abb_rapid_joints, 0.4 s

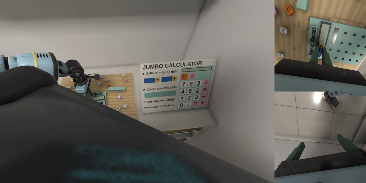R joints -3 28 -50 52 -163 22 -102, 41 -338 445, 1 0 -100, 62 78 1, 110. L joints 96 82 -117 107 -100 60 -33, 333 479 866, 0 -1 -100, -87 -49 0, 13. Torso joints 506. Base. Head 26 52. Camera 97 33 1424, 55 27 -79, 44 -90 0
T_ROB_R: MoveAbsJ [-2.9,28.2,-50.4,52.0,-163.1,22.2,-101.9], vmax, fine, tool0;
T_ROB_R: g_MoveTo 110.0;
T_ROB_L: MoveAbsJ [96.1,82.5,-116.6,107.3,-100.2,60.2,-33.0], vmax, fine, tool0;
T_ROB_L: g_MoveTo 12.7;
Set_torso [505.6];
Set_base [0.0,0.0,0.0];
Set_head [25.9,52.1];

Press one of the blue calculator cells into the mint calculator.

T_ROB_R: MoveAbsJ [-2.9,28.2,-50.5,51.8,-163.0,22.1,-102.0], vmax, fine, tool0;
T_ROB_L: MoveAbsJ [94.8,81.1,-116.1,100.1,-97.0,58.8,-36.5], vmax, fine, tool0;
T_ROB_L: g_MoveTo 0.0;
Set_base [0.0,0.1,0.0];
Set_head [25.8,52.0];
